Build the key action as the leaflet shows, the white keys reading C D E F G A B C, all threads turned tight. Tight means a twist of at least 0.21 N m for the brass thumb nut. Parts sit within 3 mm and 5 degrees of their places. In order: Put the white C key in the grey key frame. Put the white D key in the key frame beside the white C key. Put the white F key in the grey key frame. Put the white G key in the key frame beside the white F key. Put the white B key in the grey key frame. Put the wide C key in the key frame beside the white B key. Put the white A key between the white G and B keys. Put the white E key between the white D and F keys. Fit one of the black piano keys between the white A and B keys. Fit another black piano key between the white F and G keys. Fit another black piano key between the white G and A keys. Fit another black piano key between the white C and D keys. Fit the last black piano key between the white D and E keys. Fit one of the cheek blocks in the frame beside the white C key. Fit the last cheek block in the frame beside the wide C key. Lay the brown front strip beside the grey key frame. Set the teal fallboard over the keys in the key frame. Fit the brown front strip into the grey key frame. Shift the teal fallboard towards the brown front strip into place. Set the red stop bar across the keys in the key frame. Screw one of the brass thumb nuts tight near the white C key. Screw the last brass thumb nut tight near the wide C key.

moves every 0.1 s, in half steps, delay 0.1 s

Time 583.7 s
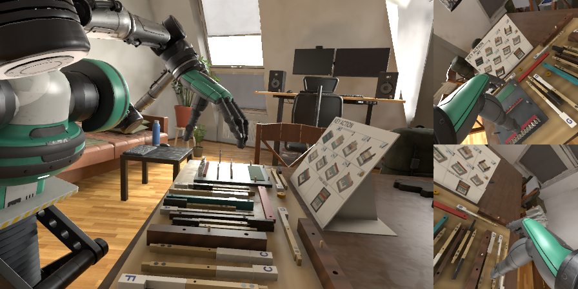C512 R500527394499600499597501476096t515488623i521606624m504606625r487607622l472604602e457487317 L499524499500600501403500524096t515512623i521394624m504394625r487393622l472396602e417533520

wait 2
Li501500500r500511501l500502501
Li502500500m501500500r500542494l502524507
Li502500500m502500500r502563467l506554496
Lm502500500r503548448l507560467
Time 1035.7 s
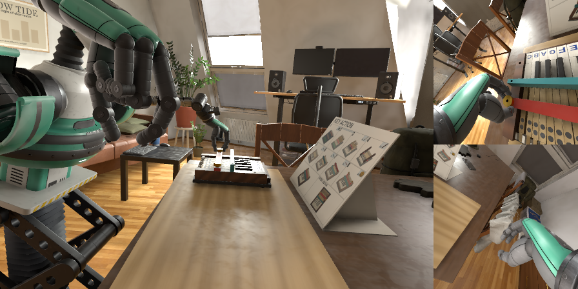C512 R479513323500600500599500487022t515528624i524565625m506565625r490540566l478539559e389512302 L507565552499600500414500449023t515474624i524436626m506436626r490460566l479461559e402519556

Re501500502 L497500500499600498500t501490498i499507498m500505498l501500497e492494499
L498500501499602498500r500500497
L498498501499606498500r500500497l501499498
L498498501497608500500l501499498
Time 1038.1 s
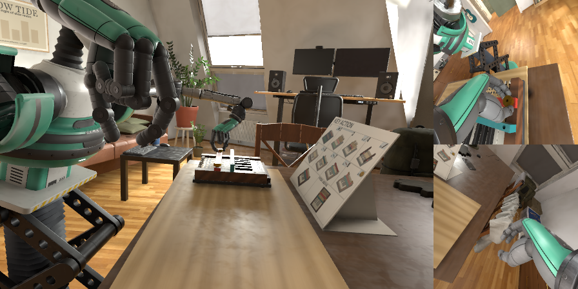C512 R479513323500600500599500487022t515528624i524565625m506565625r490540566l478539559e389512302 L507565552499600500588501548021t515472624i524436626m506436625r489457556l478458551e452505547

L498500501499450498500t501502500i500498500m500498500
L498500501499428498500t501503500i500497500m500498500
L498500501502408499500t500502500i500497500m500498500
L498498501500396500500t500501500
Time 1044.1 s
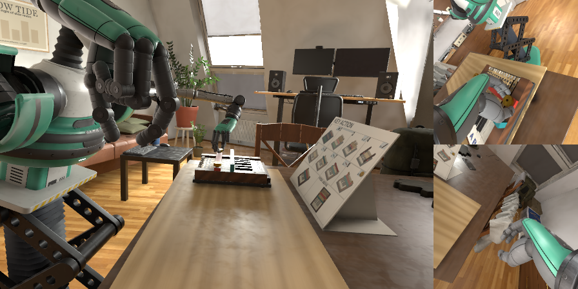C512 R479513323500600500599500487022t515528624i524565625m506565625r490540566l478539559e389512302 L507565552500600501547499588029t516475625i524431626m507431626r490459557l478459551e446507550

L497498500500390497500t499500500r500500504l501501505
L497498500500390497500r500500503
L497498500499388498500r500500502l501501503e391544515
L498498501499388498500r500500502l500500502
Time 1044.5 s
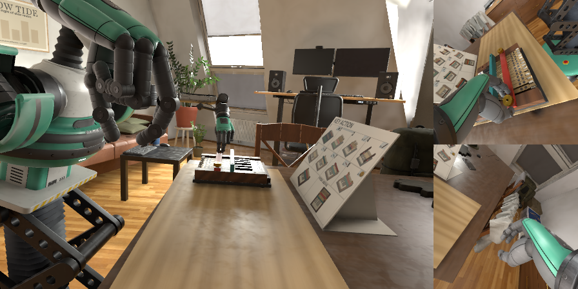C512 R479513323500600500599500487022t515528624i524565625m506565625r490540566l478539559e389512302 L507565552499600501474499596031t515476625i524430626m507430626r490460562l479461557e427512556

L500498500500390497500r500500502l500500502e398542499
L499498498500390497500r500500502
L499498496500390497500r500500502l500500501e419520489
L499500496502390499500
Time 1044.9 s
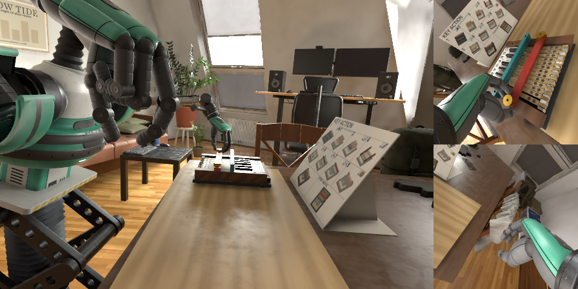C512 R479513323500600500599500487022t515528624i524565625m506565625r490540566l478539559e389512302 L506565552499600500414499551031t515476625i524430626m507430626r490460565l479461559e408520556

L500500497502392499500e458496494
L500502497502394499500
L502500499503394497500e505496503
L503498500503398497500
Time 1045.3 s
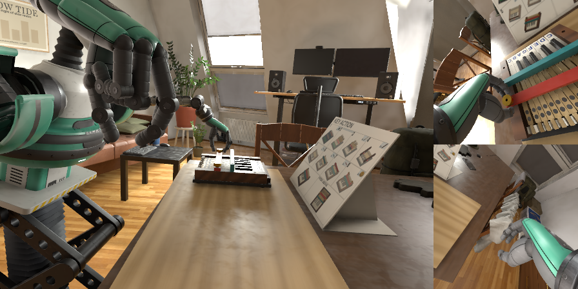C512 R479513323500600500599500487022t515528624i524565625m506565625r490540566l478539559e389512302 L506565552499600499402499479031t515476625i524430626m507430626r490460566l478461559e399520555

L501498502502410499500
L500498500503428500500
L500498500504456502500
L500500500
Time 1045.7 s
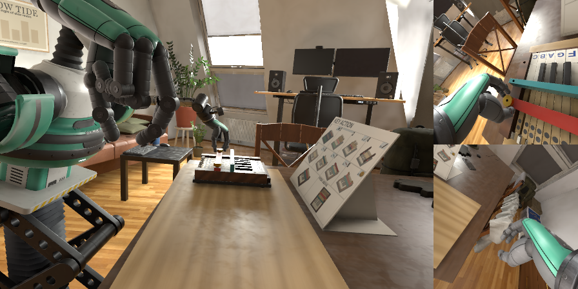C512 R479513323500600500599500487022t515528624i524565625m506565625r490540566l478539559e389512302 L507565552501600500430500429031t515476625i524430626m507430626r490460566l478461559e405518556

hold
L500500500500500500500
hold
hold
L500500500500504500500t500494500i500506500m500506500
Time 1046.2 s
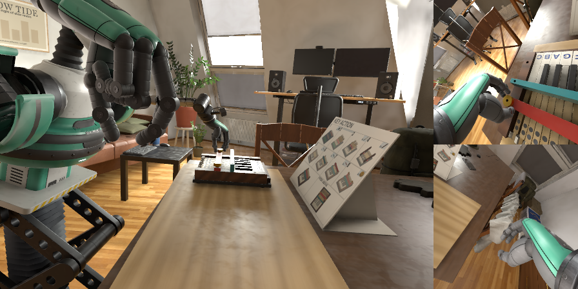C512 R479513323500600500599500487022t515528624i524565625m506565625r490540566l478539559e389512302 L507565552500600501432501426031t515476625i524430626m507430626r490460566l478461559e407517557

L500500500500512500500
L498498501498526501500t500494500i500506500m500506500e482508497
L498498501498542501500t500500499i500506500m500501499
L498500501500566500500t500498500i500502500m500503499e459514493
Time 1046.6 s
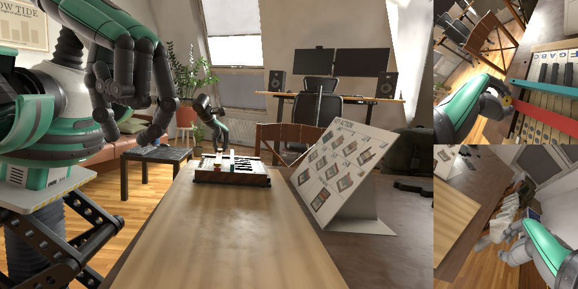C512 R479513323500600500599500487022t515528624i524565625m506565625r490540566l478539559e389512302 L507565552500600500426500432022t515472625i524436626m507434626r490460566l478461559e405517556

L497500500500588500500t500493498i499503499m500504498
L496498501499600498500t500488497i499504498m500506498r500500497l501499498e473512494
L497498503499604498500t500486496i499506497m499507497
L500498503499606498500t499488497i499507498r500500497l501500497
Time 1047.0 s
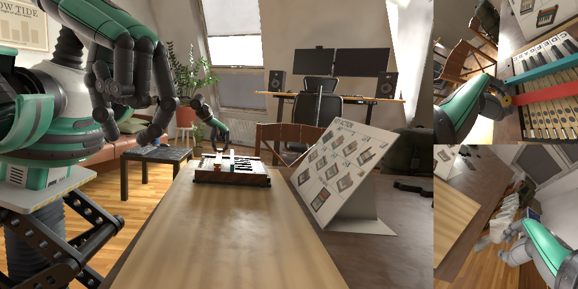C512 R479513323500600500599500487022t515528624i524565625m506565625r490540566l478539559e389512302 L506565552499600500402499481020t516470624i524436626m507435626r490460565l479461559e399519555

L500498503499606498500r500500497l500500498e539506505
L501498504499608498500m500507498r500500497l500500498
L501498504499610498500r500500497l500500498
L501498504500610500500
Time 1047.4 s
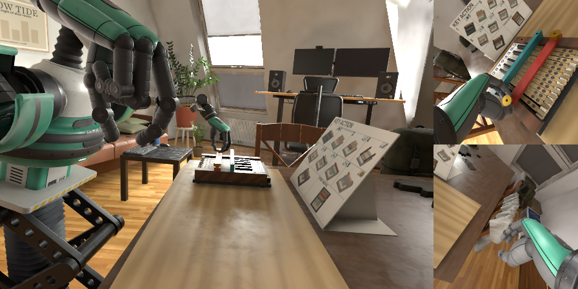C512 R479513323500600500599500487022t515528624i524565625m506565625r490540566l478539559e389512302 L506565552499600500414499551019t516470624i524436626m506435625r490460561l479460556e405520556

L500498503498612501500t498489497r500499497l500499498
L501498502498612501500
L501498502498612501500l500499498
L501500502500612500500r499499498l500499498
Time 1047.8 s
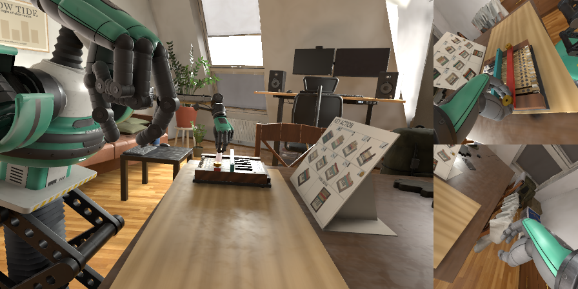C512 R479513323500600500599500487022t515528624i524565625m506565625r490540566l478539559e389512302 L506565552500600500473500596019t516470624i524436626m506435626r490459558l479459553e424514557

L503500500500612500500
L502500499501612502500e593474466
L502500499501610502500t498489497r500498499
L502498499501598502500
